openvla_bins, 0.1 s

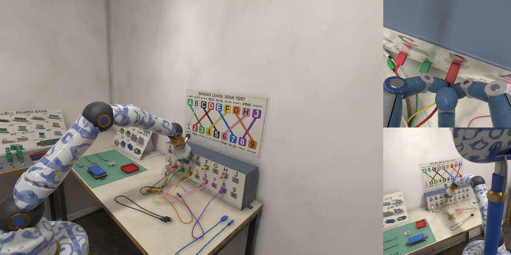R -28 185 1049, 19 68 71, 61 49 -62, 8, tips 0 -8 134, 1 8 131, 18 -11 95. Base. Camera 561, 6 -97 -24

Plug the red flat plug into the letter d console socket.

128 128 128 128 128 128 29 128 128 128 132 128 129 128 128 128 128 128 128
